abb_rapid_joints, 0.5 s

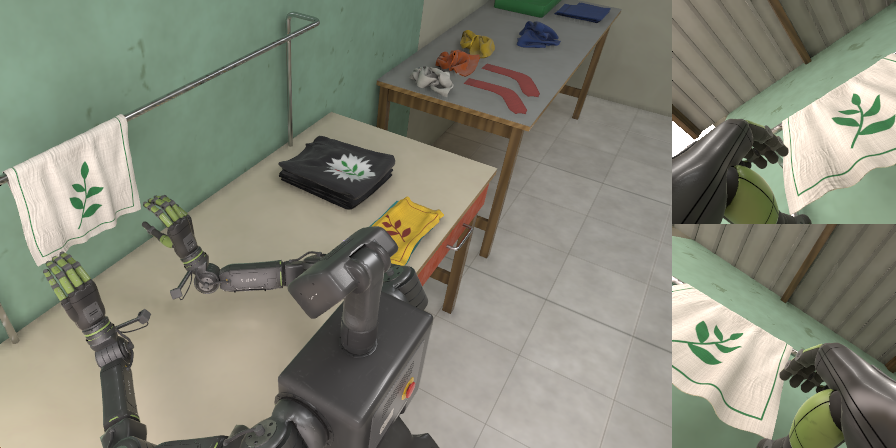R joints 58 19 -64 63 -105 -64 145, 694 -111 1085, 94 10 34, -34 -4 94, 66, tips 15 6 124, 21 87 125, 4 87 125, -12 88 121, -27 89 109. L joints 58 21 -62 64 -106 -63 146, 696 131 1093, 93 -10 34, 34 -4 -94, 66, tips 15 -6 124, 21 -87 125, 4 -87 125, -12 -88 122, -28 -90 109. Torso joints 340. Base. Camera -266 574 1968, 40 -66 -63, -84 -54 3
T_ROB_R: MoveAbsJ [57.9,19.2,-63.7,63.2,-104.9,-63.8,144.8], vmax, fine, tool0;
T_ROB_R: g_MoveTo 66.2;
T_ROB_R: Set_thumb [14.8,6.0,124.4];
T_ROB_R: Set_index [21.1,87.4,125.4];
T_ROB_R: Set_middle [4.1,87.1,125.1];
T_ROB_R: Set_ring [-12.3,87.8,121.4];
T_ROB_R: Set_little [-27.4,88.6,109.4];
T_ROB_L: MoveAbsJ [57.7,21.1,-61.7,64.0,-105.9,-62.6,146.3], vmax, fine, tool0;
T_ROB_L: g_MoveTo 66.3;
T_ROB_L: Set_thumb [15.1,-6.0,124.3];
T_ROB_L: Set_index [21.1,-87.3,125.5];
T_ROB_L: Set_middle [3.9,-87.2,125.2];
T_ROB_L: Set_ring [-12.4,-87.8,121.6];
T_ROB_L: Set_little [-27.7,-90.2,108.9];
Set_torso [339.8];
Set_base [0.0,0.0,0.0];

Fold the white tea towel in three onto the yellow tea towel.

T_ROB_R: MoveAbsJ [60.3,15.0,-64.5,54.5,-106.1,-65.0,148.4], vmax, fine, tool0;
T_ROB_R: g_MoveTo 66.0;
T_ROB_R: Set_thumb [14.9,6.8,124.2];
T_ROB_R: Set_index [21.0,86.7,125.1];
T_ROB_R: Set_middle [4.1,86.4,124.9];
T_ROB_R: Set_ring [-12.2,87.9,121.2];
T_ROB_R: Set_little [-27.4,89.5,109.4];
T_ROB_L: MoveAbsJ [60.6,18.4,-62.6,56.1,-107.0,-63.1,151.0], vmax, fine, tool0;
T_ROB_L: g_MoveTo 66.0;
T_ROB_L: Set_thumb [15.2,-7.0,124.3];
T_ROB_L: Set_index [21.1,-87.5,125.5];
T_ROB_L: Set_middle [4.0,-86.5,125.0];
T_ROB_L: Set_ring [-12.4,-88.0,121.6];
T_ROB_L: Set_little [-27.6,-90.2,109.0];
Set_base [0.0,0.1,0.0];
